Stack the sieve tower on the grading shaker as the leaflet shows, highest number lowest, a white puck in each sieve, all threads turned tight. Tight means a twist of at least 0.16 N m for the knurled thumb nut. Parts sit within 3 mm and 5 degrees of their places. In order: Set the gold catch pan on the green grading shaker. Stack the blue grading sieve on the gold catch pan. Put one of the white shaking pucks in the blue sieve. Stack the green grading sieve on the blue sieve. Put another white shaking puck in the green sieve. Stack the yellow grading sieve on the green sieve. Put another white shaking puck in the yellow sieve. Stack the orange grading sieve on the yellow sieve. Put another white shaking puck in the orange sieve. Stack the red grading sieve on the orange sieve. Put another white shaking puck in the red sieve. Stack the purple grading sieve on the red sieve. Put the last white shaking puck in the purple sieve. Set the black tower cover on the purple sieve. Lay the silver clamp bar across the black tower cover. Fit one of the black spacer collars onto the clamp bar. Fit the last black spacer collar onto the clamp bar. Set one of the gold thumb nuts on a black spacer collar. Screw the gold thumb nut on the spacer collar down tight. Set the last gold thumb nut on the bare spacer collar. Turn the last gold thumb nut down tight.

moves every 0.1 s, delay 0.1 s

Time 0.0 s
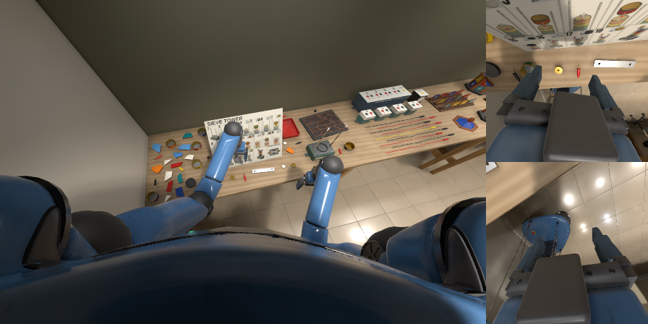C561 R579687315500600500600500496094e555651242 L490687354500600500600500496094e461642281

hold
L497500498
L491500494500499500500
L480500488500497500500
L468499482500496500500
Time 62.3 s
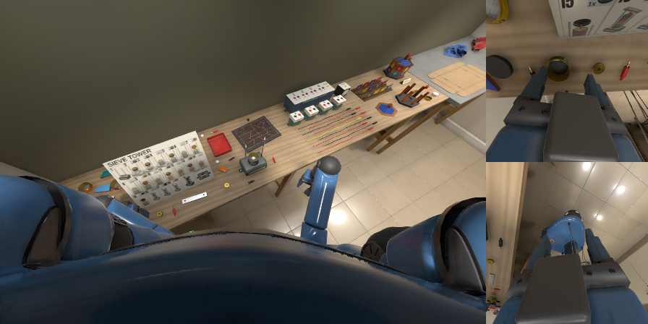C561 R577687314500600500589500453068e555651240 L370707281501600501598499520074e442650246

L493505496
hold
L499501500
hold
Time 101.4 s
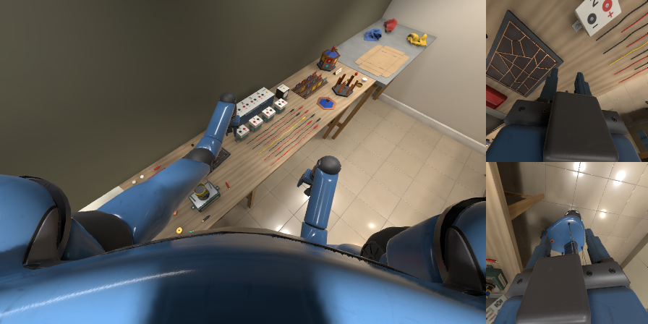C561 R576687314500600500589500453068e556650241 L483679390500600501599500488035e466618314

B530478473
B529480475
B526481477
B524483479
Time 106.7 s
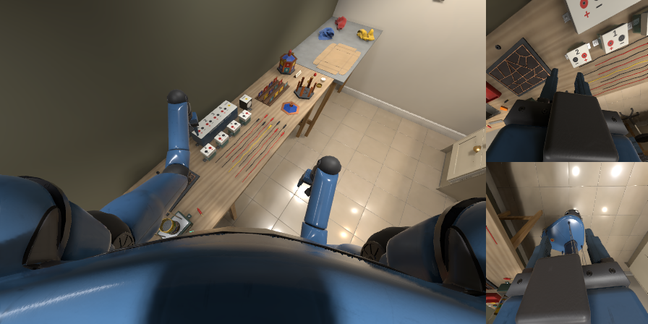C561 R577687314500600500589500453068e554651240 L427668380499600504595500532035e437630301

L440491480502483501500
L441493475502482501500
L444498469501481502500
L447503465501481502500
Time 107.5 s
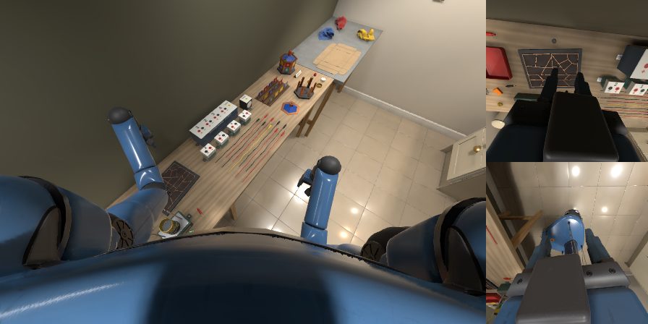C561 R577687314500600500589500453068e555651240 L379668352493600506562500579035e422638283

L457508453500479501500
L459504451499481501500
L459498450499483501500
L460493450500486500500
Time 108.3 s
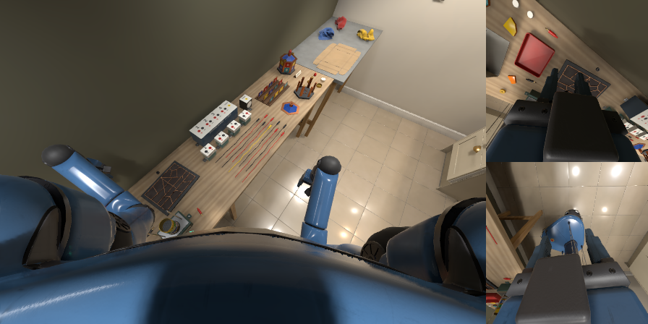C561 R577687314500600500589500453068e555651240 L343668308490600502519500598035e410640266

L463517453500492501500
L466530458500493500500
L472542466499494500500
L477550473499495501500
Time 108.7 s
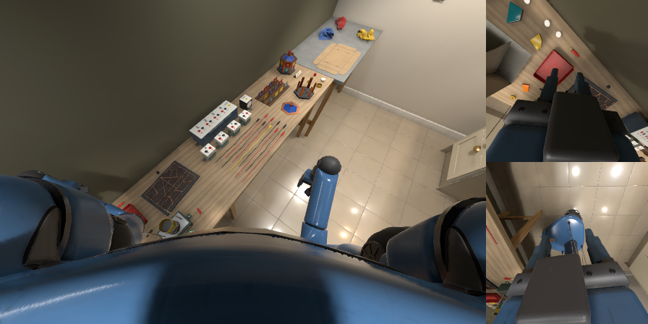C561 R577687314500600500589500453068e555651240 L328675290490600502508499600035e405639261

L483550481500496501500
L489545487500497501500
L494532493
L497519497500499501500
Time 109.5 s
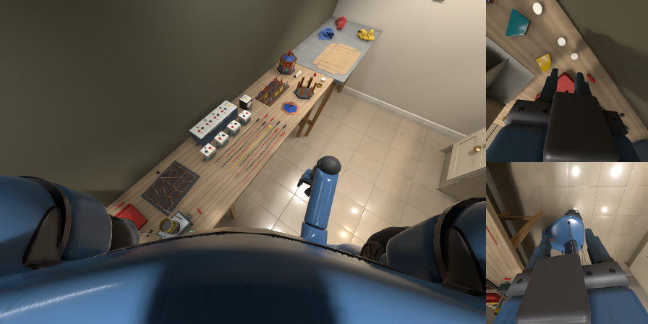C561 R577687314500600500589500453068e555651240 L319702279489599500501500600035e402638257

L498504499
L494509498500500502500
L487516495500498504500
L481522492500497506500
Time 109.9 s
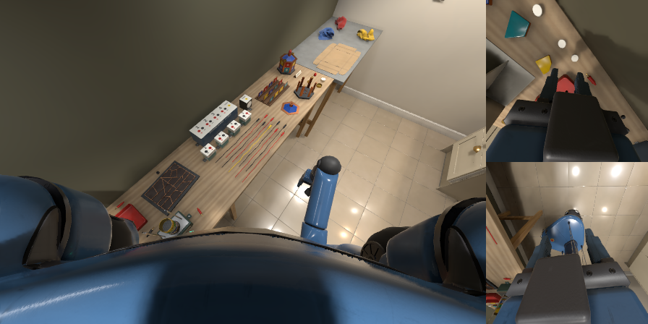C561 R577687314500600500589500453068e555651240 L317705279487599500500500600035e400637257

L477524490500497507500
L478522490500497507500
L485516494500498505500
L493509497500499503500
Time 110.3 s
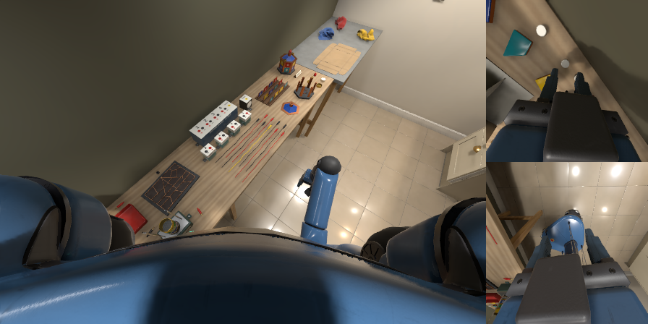C561 R577687314500600500589500453068e555651240 L308715275478598499496500600035e395633257

L497504499
L500502500
L501501500
L501501500
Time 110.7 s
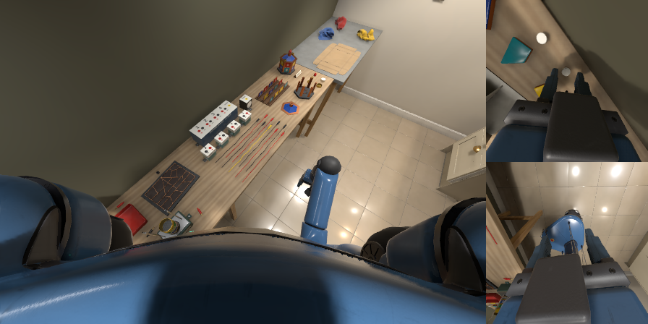C561 R577687314500600500589500453068e554651240 L307717274477597499495500600035e394633257

L500501500
hold
hold
hold
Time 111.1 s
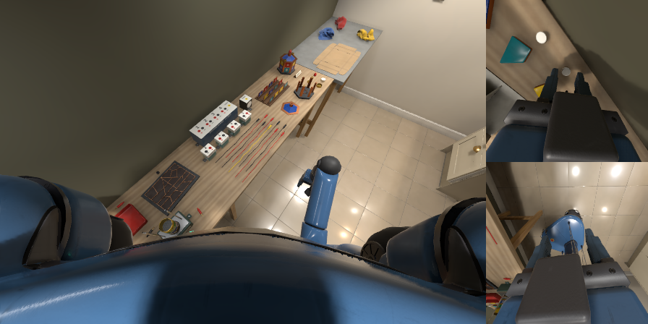C561 R577687314500600500589500453068e555651240 L307717275477597499495500600035e394632257

hold
hold
L500500499
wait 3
L500504499
L500509499
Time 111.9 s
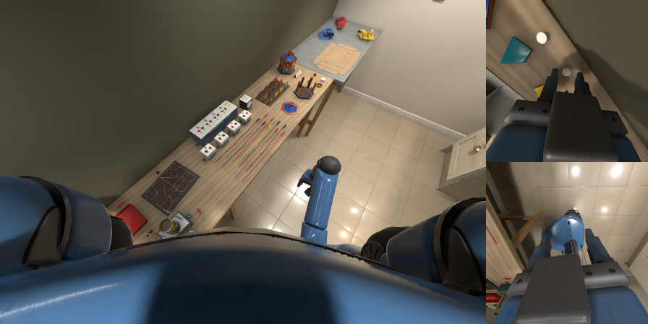C561 R577687314500600500589500453068e555651240 L307717274477597499495500600035e394632257

L500512499
L499513499
L500510500
L500506500500500500465
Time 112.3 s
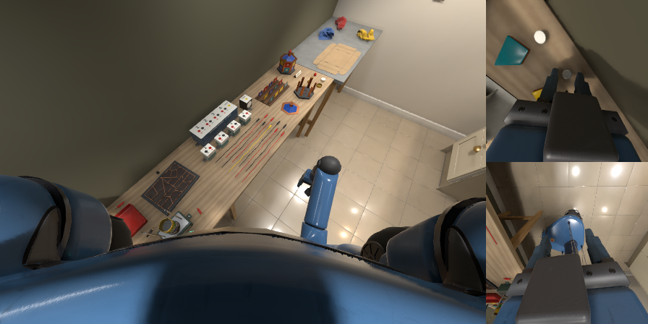C561 R577687314500600500589500453068e555651240 L307722274477597499495500600035e390630258

hold
hold
hold
L500500500
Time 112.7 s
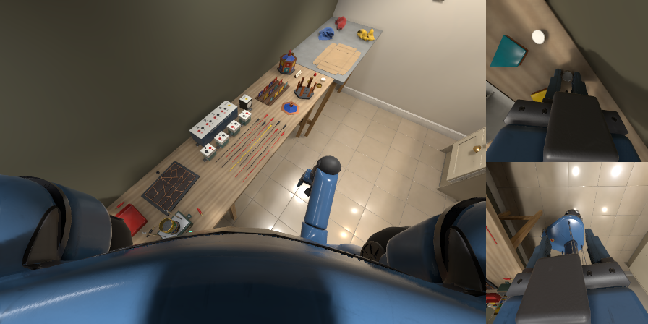C561 R577687314500600500589500453068e555651240 L307724274477597499495500600018e389629258

hold
L500500500
hold
hold
L500493500
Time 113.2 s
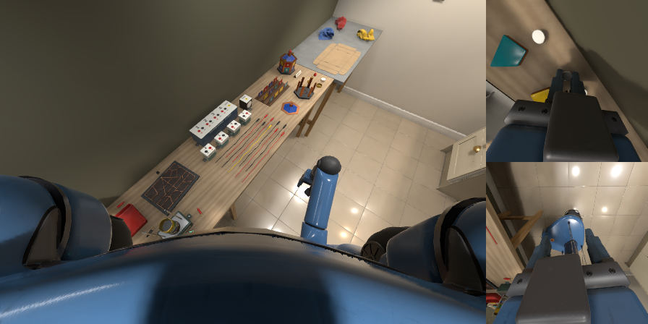C561 R577687314500600500589500453068e555651240 L307724274477597499495500600018e389629258

L502485501
L510474506500503497500
L519465512500506494500
L531462520500508490500
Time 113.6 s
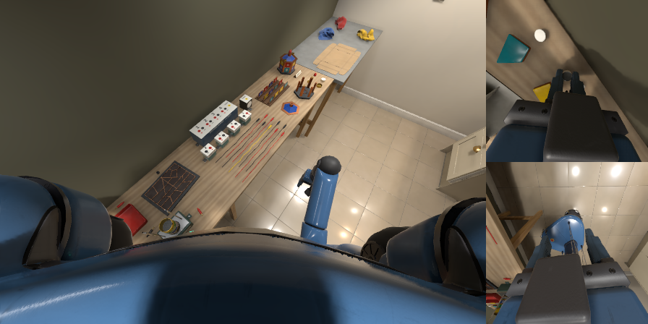C561 R577687314500600500589500453068e555651240 L309718275478598499497500600018e395633257

L541463528499511487500
L546466533498512486500
L547469535498513487500
L546471537498513489500
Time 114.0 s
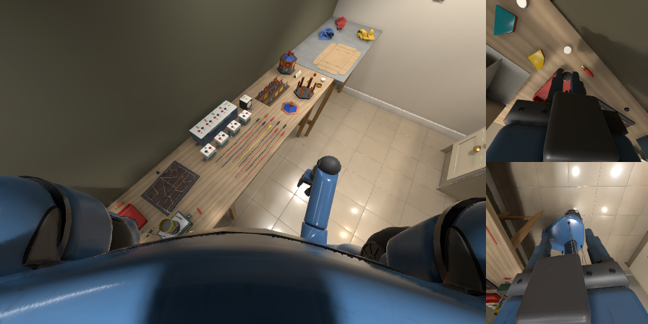C561 R577687314500600500589500453068e554651240 L325701286495600500512500599018e403638260

L544472539498512490500
L541472543499512493500
L538472546500512497500
L535474548500511500500
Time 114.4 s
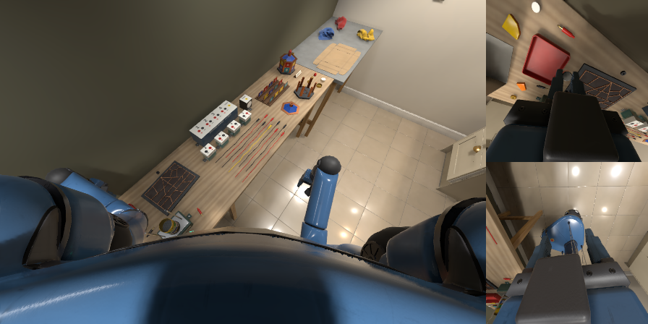C561 R577687314500600500589500453068e555651240 L346687306508600497533500595018e410640268

L532475550501510503500
L530475551503510505500
L530475551504510506500
L531475550505511506500
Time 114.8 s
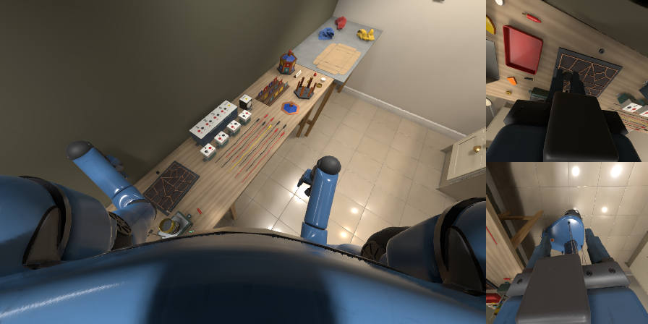C561 R577687314500600500589500453068e555651240 L360676328501600498547501588018e415639276

L532475549505511507500
L534476548505512507500
L537477547505512506500
L542480544505513505500
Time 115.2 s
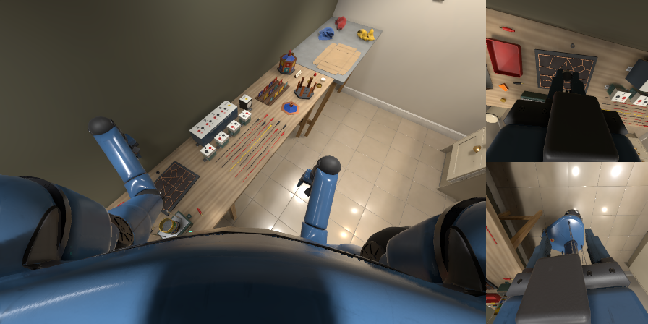C561 R577687314500600500589500453068e555651240 L375665349491599506562501578018e421637285

L546484541504514504500
L550488537503514502500
L554491532502514500500
L557495527500514499500
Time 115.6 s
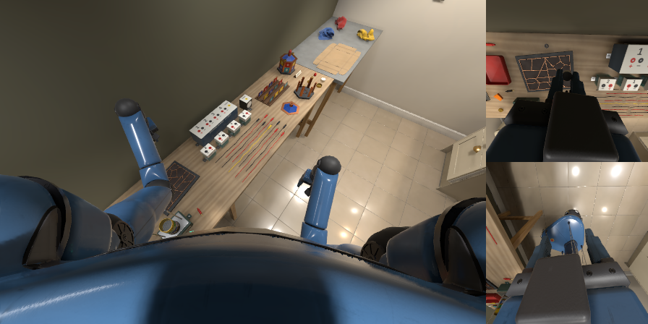C561 R577687314500600500589500453068e555651240 L396659367488598513577501564018e430635292

L559497524499514499500
L561498521499514499500
L561499519499513499500
L561499517498513498500
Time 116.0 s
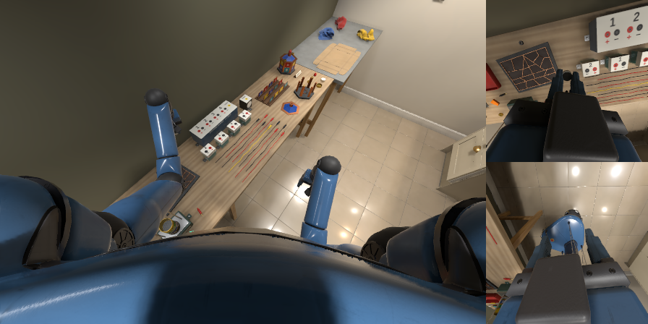C561 R577687314500600500589500453068e555651240 L422658378492599514589501546018e440633298

L562498515497513498500
L563498514497513498500
L562498513497513499500
L562498511496513499500
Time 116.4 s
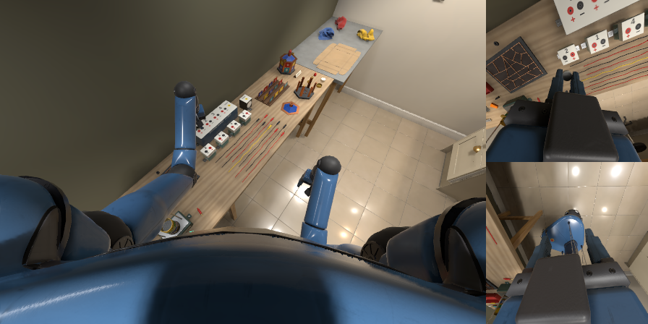C561 R577687314500600500589500453068e555651240 L450657384496599511596500528018e450627305

L562498509495512498500
L556497508494510498500
L547497506495509499500
L533498504496507499500
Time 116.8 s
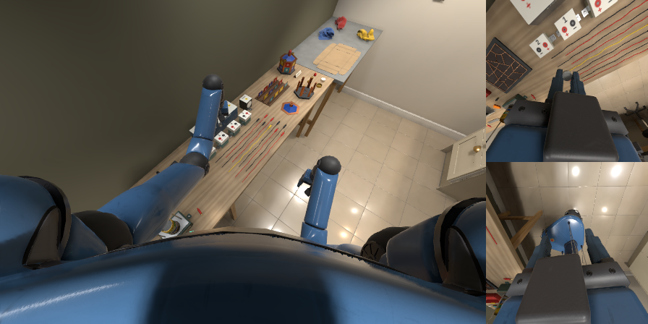C561 R577687314500600500589500453068e554651240 L475656389499600503599501511018e461618312

L519499502498504499500
L508499501
L502499500500500500500
hold
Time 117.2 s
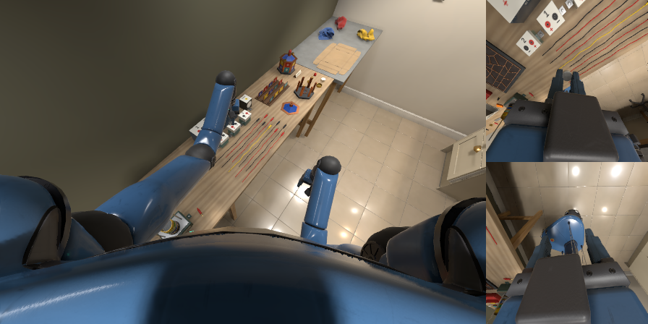C561 R577687314500600500589500453068e554651240 L483656389500600500600500505018e464615314

hold
hold
B497502500
B493505500
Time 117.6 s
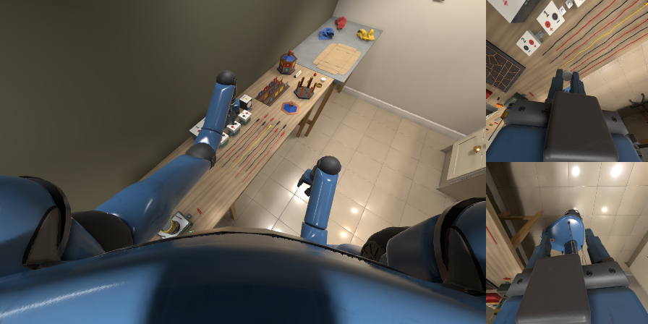C561 R577687314500600500589500453068e554650240 L483656389500600500600500506018e464615314

B489509500
B484512500
L497498497 B479516500
B475519500
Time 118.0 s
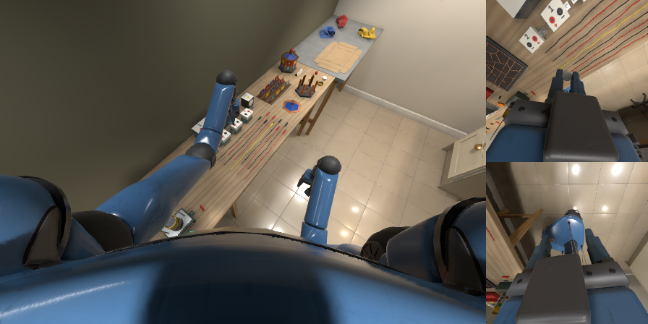C561 R576687313500600500589500453068e554650239 L483656389500600500600500506018e464615313

B472521499
B469524499
B465527500
B462529500
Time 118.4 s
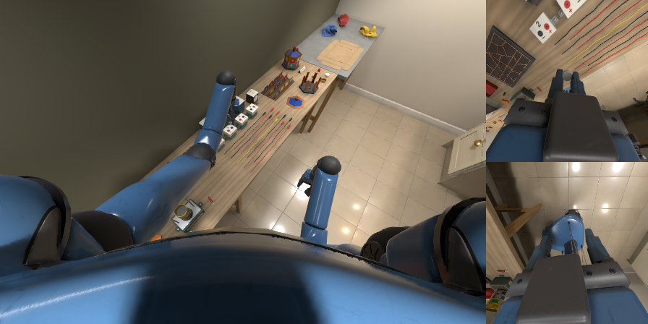C561 R576687314500600500589500453068e556650242 L483656389500600500600500506018e465615315

B459531500
B457533499
B454534499
B453535499
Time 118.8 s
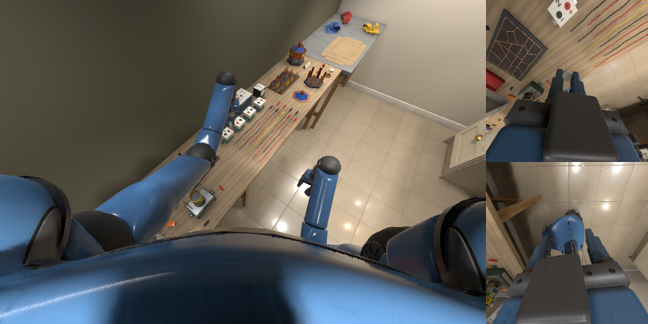C561 R577687314500600500589500453068e556650242 L483656389500600500600500506018e466615316

B453536500
B452537500
B451537500
B452536499
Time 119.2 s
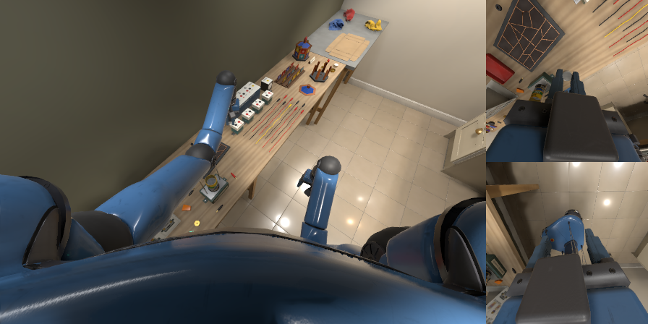C561 R577687314500600500589500453068e554650240 L483656389500600500600500506018e464615314

B453536499
B454535499
B455534500
B457532500
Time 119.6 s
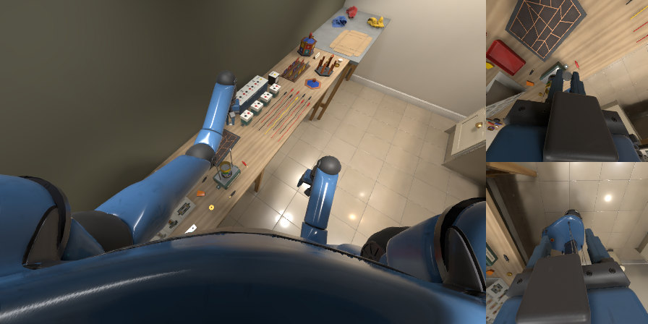C561 R577687314500600500589500453068e555651241 L483656390500600500600500506018e464615314

B460531500
B463529499
B466526499
B469523500
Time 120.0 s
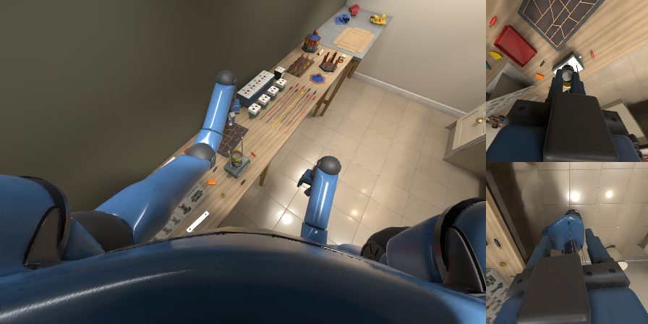C561 R577686314500600500589500453068e555651241 L483656390500600500600500506018e465615314

B473520500
B477517500
B481515500
B485511500
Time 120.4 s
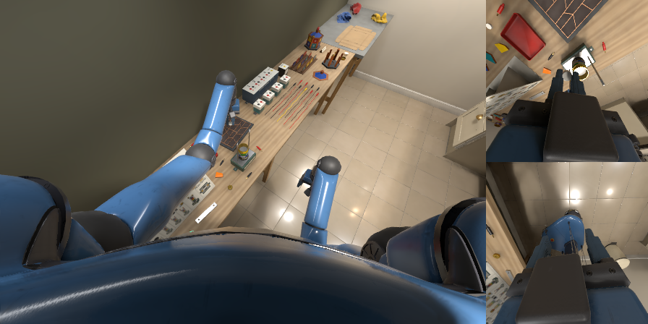C561 R577687314500600500589500453068e555651241 L483656390500600500600500506018e464615314

B490508499
B495504500
hold
hold
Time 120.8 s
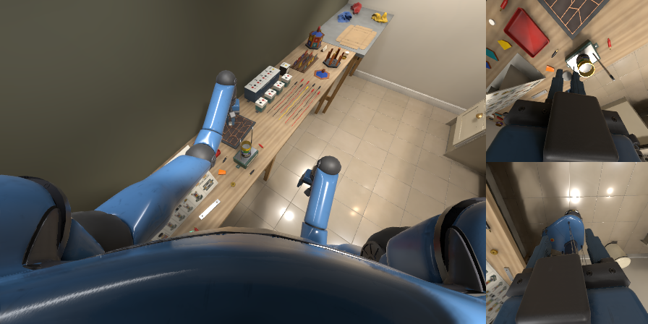C561 R577686314500600500589500453068e555651241 L483656390500600500600500506018e465615314

hold
hold
hold
hold
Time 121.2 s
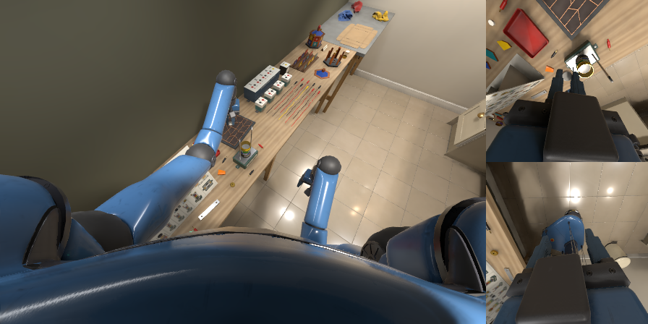C561 R577687314500600500589500453068e554650240 L483656389500600500600500506018e464615314

R499501499 L499501499
R500507500e500508500 L500507500e500508500
R501516500e500517500 L501516500e500517500
R501523501e500521500 L501523500e500522500
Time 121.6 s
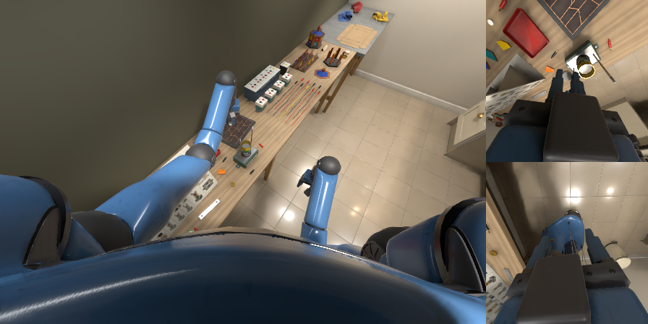C561 R577687314500600500589500454068e555651240 L483656390500600500600500506018e464615314

R500526501e500521499 L500525501e500521499
R499524500e500520499 L500524500e500521500
R499519499e500520499 L499520499e500520500
R500517499e500520500 L500517499e500519500
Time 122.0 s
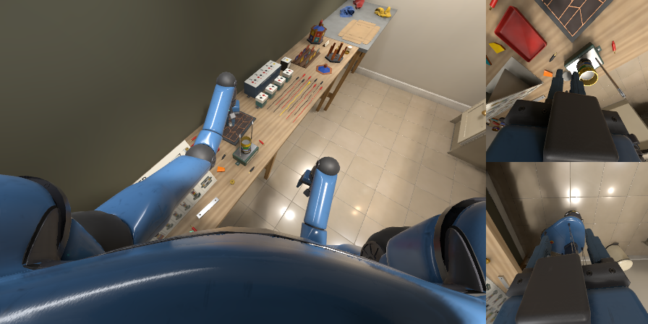C561 R577688314500600500589500453068e554651240 L483658389500600500600500506018e464616313

R500513499e501520502 L500512500e500518501
L500505500
hold
hold
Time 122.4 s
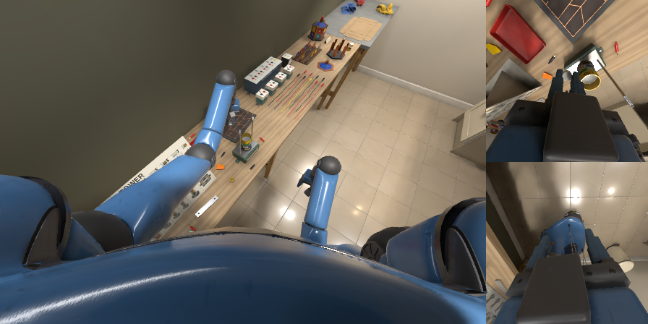C561 R577686314500600500589500453068e554651240 L483656389500600500600500506018e464615314

hold
R500500500
L500501499
L499506497500501500500
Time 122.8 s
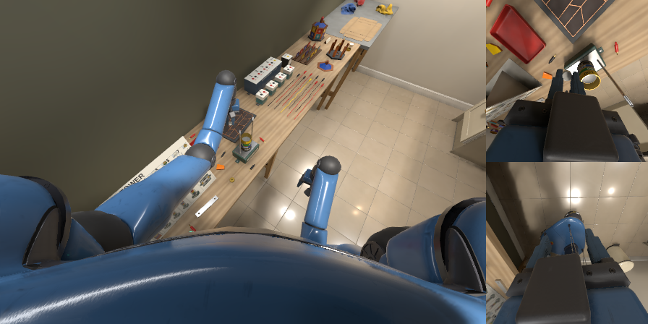C561 R577687314500600500589500453068e555651240 L483656389500600500600500506018e464615314

L498511495
L498512494500501500500
L498511494500501500500
L498506496500501500500
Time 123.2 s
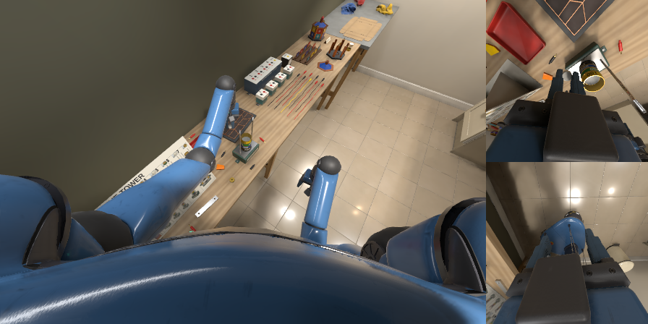C561 R577687314500600500589500453068e555651240 L482661387500600500600500504018e463619311

L499503498
hold
hold
hold
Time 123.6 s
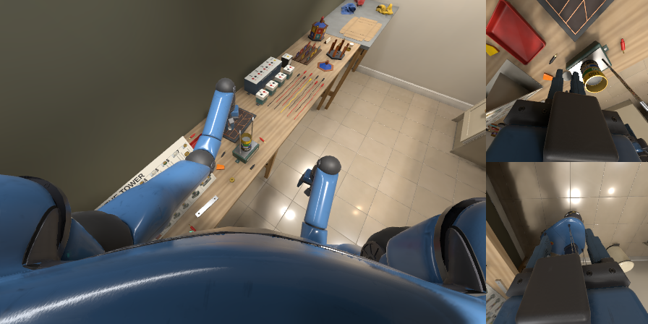C561 R577687314500600500589500453068e555651240 L482662387500600500600500503018e463619311

hold
L501499499
L505498498
L511498496500501499500
L522498492
L532498488500501500500
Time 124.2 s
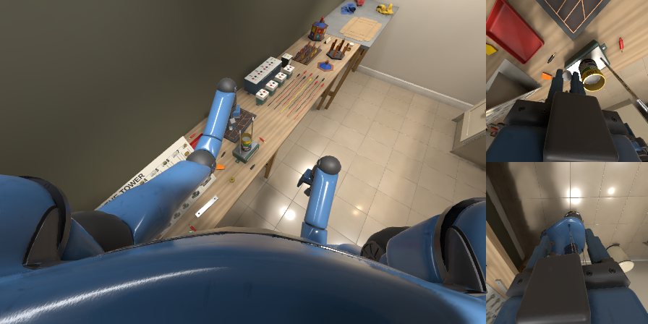C561 R577687314500600500589500453068e555651240 L486661385501600500600499503018e466620310

L536501486
L536505487500501500500
L527511490
L516513494
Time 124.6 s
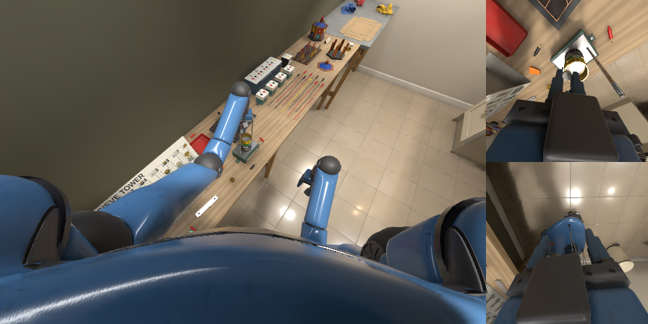C561 R577687314500600500589500453068e554651240 L501663380500600500600500501018e472620307

L507512497
L502509499
L500506500
L500504500
